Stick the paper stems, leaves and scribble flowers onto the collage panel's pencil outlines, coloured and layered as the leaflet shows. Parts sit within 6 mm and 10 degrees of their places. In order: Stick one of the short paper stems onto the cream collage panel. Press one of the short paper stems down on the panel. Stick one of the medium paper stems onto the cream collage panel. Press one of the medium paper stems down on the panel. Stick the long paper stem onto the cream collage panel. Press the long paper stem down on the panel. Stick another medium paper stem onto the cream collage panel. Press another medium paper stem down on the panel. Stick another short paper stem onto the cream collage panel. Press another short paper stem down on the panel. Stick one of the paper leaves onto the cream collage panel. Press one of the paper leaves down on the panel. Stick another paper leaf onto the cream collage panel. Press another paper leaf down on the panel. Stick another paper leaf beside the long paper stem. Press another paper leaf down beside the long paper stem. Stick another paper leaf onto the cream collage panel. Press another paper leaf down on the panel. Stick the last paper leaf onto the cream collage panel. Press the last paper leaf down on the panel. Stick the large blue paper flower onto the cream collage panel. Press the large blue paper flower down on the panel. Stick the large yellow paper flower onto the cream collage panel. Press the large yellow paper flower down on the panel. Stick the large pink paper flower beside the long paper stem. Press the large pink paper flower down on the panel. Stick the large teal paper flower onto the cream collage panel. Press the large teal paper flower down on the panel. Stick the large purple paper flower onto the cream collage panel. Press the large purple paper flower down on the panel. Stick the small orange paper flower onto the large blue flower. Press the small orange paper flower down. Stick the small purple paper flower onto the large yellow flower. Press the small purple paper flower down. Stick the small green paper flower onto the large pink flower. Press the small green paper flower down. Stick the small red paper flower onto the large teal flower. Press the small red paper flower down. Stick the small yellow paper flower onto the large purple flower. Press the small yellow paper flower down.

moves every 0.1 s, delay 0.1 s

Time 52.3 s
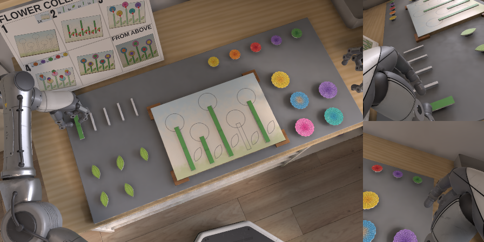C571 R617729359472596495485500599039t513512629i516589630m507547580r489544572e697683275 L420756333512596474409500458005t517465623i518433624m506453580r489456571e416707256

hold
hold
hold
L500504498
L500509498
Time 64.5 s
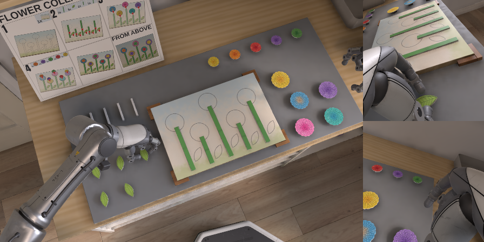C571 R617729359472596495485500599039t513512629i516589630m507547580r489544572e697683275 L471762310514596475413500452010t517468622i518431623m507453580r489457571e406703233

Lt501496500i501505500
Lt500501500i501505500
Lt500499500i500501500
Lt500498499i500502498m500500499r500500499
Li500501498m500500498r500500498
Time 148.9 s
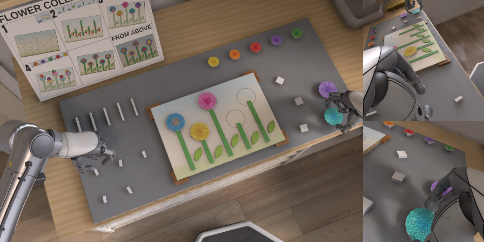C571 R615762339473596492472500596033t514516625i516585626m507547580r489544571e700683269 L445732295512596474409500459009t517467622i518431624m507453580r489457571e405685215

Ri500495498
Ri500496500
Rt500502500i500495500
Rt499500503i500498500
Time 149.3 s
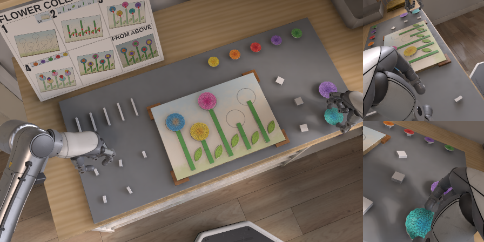C571 R615762339473596492472500596029t514518622i517580623m507547580r489544571e700683269 L445732295512596474409500459009t517467622i518431624m507453580r489457571e405685215

Rt500503503i501496499m500500497r500500497
Rt500503502
R500497499t501505498i501495498m500500496r500500497
R500495499t500505498m500500497r500500497
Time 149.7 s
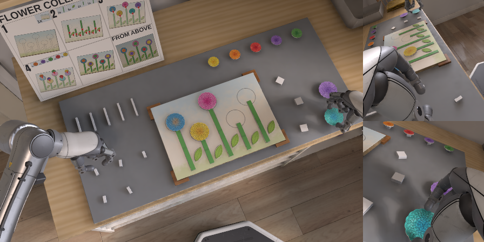C571 R615761339473596492472500596028t514518625i517579624m507547578r489544569e700683269 L445732295512596474409500459009t517467622i518431624m507453580r489457571e405685215

R500495499t500505498i500495499m500500497r500500497
Rt500505499m500500497r500500497
hold
Rt500505499m500500497r500501498
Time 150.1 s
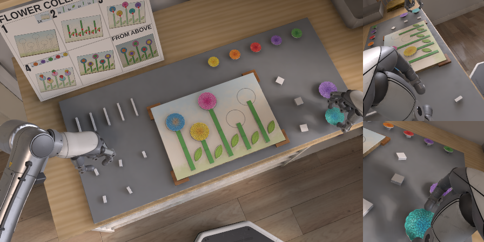C571 R615760339473596492472500596029t514518624i517579624m507547574r489544565e700682268 L445732295512596474409500459009t517467622i518431624m507453580r489457571e405685215

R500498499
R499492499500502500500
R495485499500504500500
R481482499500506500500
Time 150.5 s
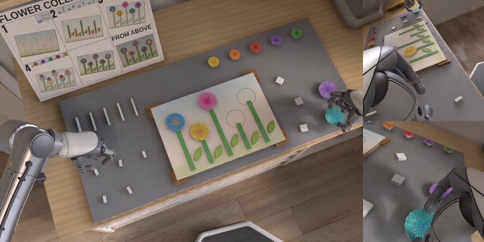C571 R615759339473596492473500596029t514518624i517579624m507547571r489545564e700682268 L445732295511596474409500459009t517467622i518431624m507453580r489457571e405685215

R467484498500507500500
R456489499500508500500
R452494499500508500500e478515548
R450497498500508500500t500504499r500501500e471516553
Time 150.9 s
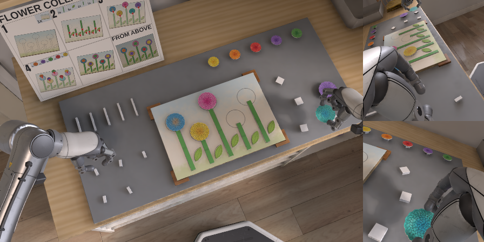C571 R603753339472596495482500598029t514518624i517579624m507547571r489545564e697685276 L445732295511596474409500459009t517467622i518431624m507453580r489457571e405685215

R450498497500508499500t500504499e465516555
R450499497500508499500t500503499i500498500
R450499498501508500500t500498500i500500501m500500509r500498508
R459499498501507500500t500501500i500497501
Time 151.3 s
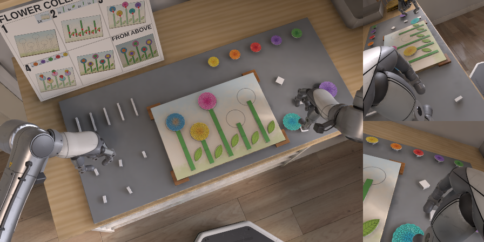C571 R583752339472596497493501600022t515522623i517574623m507547571r489545563e684691298 L445732295511596474409500459009t517467622i518431624m507453580r489457571e405685215

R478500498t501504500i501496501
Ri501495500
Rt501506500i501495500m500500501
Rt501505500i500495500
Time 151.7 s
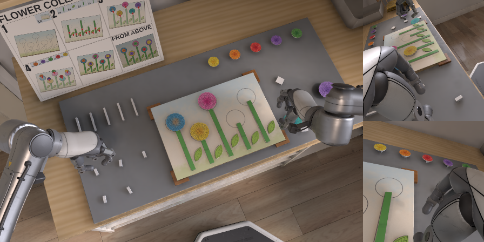C571 R572753339472596500500500600017t515525622i518570624m507547580r489543571e673694309 L444732295512596474409500459009t517467622i518431624m507453580r489457571e405685215

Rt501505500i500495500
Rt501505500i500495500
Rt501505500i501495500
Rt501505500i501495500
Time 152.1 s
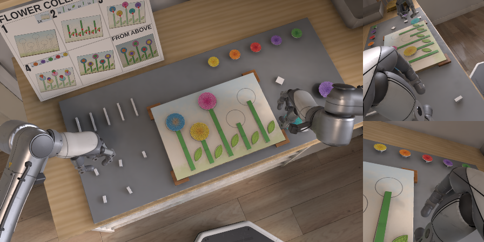C571 R572753339472596500499500600008t516531622i518565624m507547580r489543571e673694309 L445732295512596474409500459009t517467622i518431624m507453580r489457571e405685215

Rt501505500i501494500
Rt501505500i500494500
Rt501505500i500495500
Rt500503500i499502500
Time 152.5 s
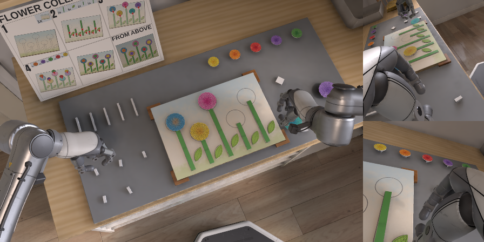C571 R572753339472596500499500600000t517537622i520558624m507547580r489543571e674694309 L445732295512596474409500459009t517467622i518431624m507453580r489457571e405685215

R506500498t500498500i499508499
R513500495t499493500i499512499
R522502493t498490500i498513500
R527504492t498489500i498512500
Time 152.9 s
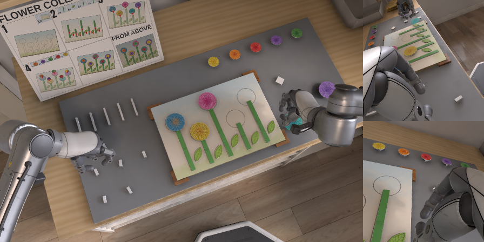C571 R574753338472596500499500600002t517537622i519564623m507547580r489543571e676694307 L444732295512596474409500459009t517467622i518431624m507453580r489457571e405685215

R524507493t498489500i498511500
R516509494t498489500i499511500
R508508497t498488503i499511503
Rt497488506i499511507
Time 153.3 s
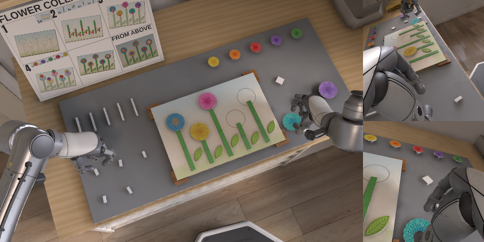C571 R583755335472596500499500600022t515524622i517578624m507547580r489543571e683693299 L445732295512596474409500459009t517467622i518431624m507453580r489457571e405685215

hold
hold
Rt499497501
hold
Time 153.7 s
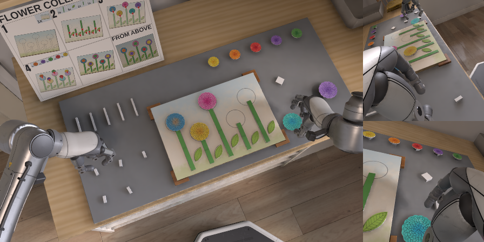C571 R584757335472596500499500600040t513512628i516589631m507547580r489543571e684693299 L445732295512596474409500459009t517467622i518431624m507453580r489457571e405685215

R501501499t500501500
R501505500t500501500
R500508500
R500509500
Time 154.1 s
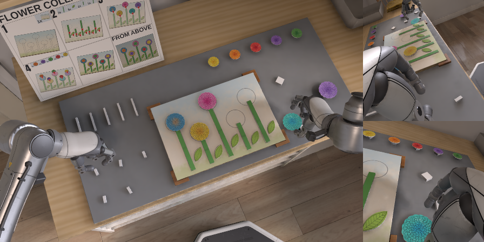C571 R584758335472596500499500600040t513512629i516589631m507547580r489543571e684694299 L445732295512596474409500459009t517467622i518431624m507453580r489457571e405685215

R500509501
R500506502
R499503503
R499501504
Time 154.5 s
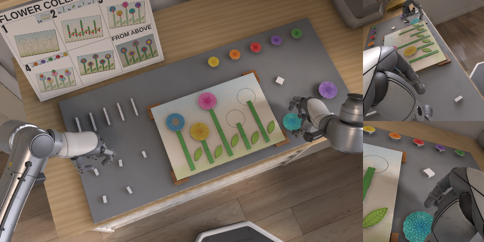C571 R584761336472596500499500600040t513512629i516589631m507547580r489543571e683696300 L445732295512596474409500459009t517467622i518431624m507453580r489457571e405685215

R498500505
R498500506
R498499506
R498499505
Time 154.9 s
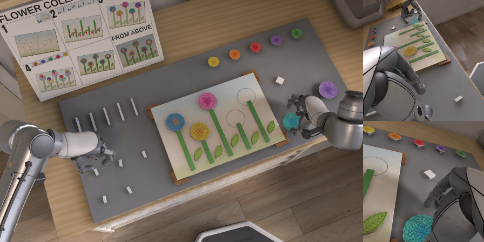C571 R583762338472596500499500600040t513512629i516589631m507547580r489543571e682697301 L445732295512596474409500459009t517467622i518431624m507453580r489457571e405685215

R498499504
hold
R501499500
R502499496
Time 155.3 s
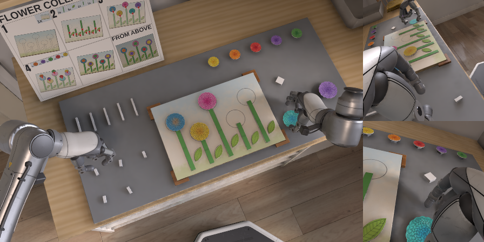C571 R582762341472596500499500600040t513512629i516589631m507547580r489543571e681697302 L445732295512596474409500459009t517467622i518431624m507453580r489457571e405685215

R503499494
R503499494
R502499495
hold
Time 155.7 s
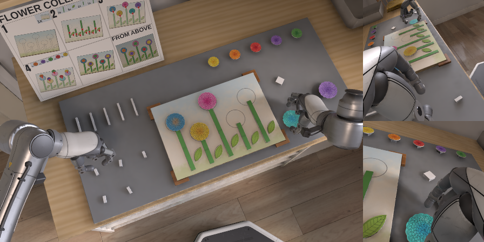C571 R583762339472596500499500600040t513512629i516589631m507547580r489543571e682697301 L445732295512596474409500459009t517467622i518431624m507453580r489457571e405685215

hold
R501500499
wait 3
R501499499
hold
hold
R502500499500498501500
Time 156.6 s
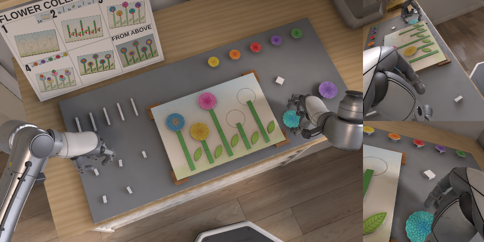C571 R583762338472596500499500600040t513512629i516589631m507547580r489543571e683697301 L445732295512596474409500459009t517467622i518431624m507453580r489457571e405685215

R504500499500495501500
R504501499500494500500
R503502499501494500500
hold
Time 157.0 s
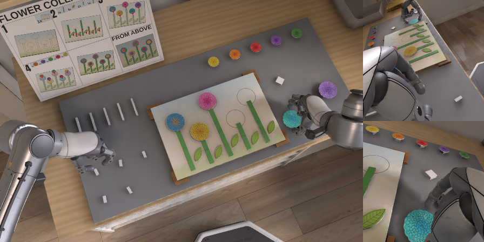C571 R584762338472596498493500600040t513512629i516589631m507547580r489543571e684696298 L445732295512596474409500459009t517467622i518431624m507453580r489457571e405685215

hold
hold
R501501499t500502498i500499498
R500502499t501505495i500495495
R500503499
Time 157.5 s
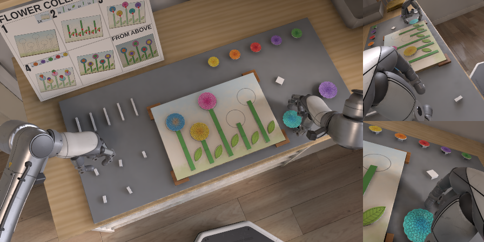C571 R584763338472596498491500600038t513513628i516588630m507547580r489543571e685696298 L445732295512596474409500459009t517467622i518431624m507453580r489457571e405685215

R500502499t501504496i500495495
R501501499t501503497i501496497
Ri501496498
Ri500496499
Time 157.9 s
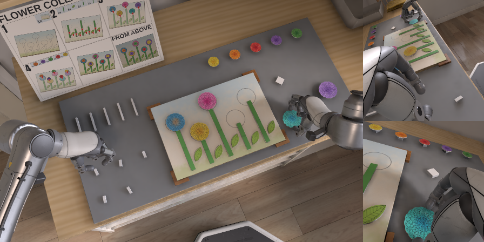C571 R584764338472596498491499600030t514518622i516582624m507547580r489543571e685697298 L445732295512596474409500459009t517467622i518431624m507453580r489457571e405685215

Rt500502500i500499500
Rt501503500
Rt500500501
Rt500503500i500496499m500500499r500500499
Rt500504500i501495499m500500496r500500497
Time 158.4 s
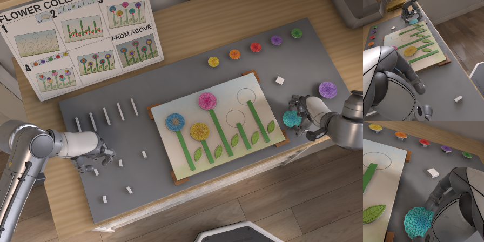C571 R584764338472596498491499600028t515519622i517581624m507547580r489543571e685697298 L445732295512596474409500459009t517467622i518431624m507453580r489457571e405685215

Rt500504500
R500499499t500504500m500500497r500500497
R500496499m500500497r500500497
R500494499m500500497r500500497
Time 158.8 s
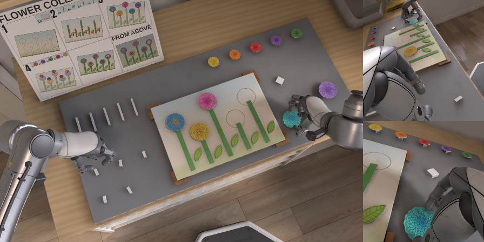C571 R584763338472596498491500600028t515519623i517581624m507547576r489543568e685697298 L445732295512596474409500459009t517467622i518431624m507453580r489457571e405685215

R501494499
Rm500500497r500501497
hold
hold
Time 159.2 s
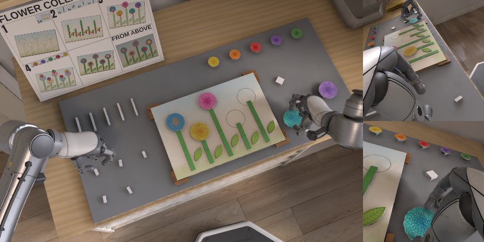C571 R584762338472596498491499600028t514519623i517581624m507547573r489544564e685696297 L445732295512596474409500459009t517467622i518431624m507453580r489457571e405685215

R499492500499501500500m500501498r500501499
R497484499499503500500
R485478499500505500500
R472478498500507500500e470498529
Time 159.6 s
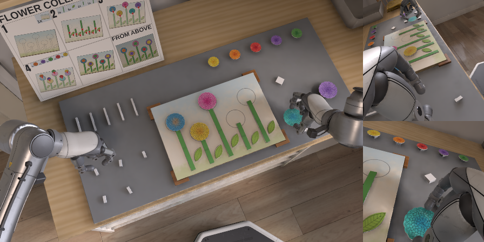C571 R583758338471596498494500600029t514519623i517580624m507548570r489545563e685695298 L445732295512596474409500459009t517467622i518431624m507453580r489457571e405685215

R459484499500508500500e458504540
R453491499500508500500e448507543
R450497498500508500500
R450499498501508500500i500496499m500499501
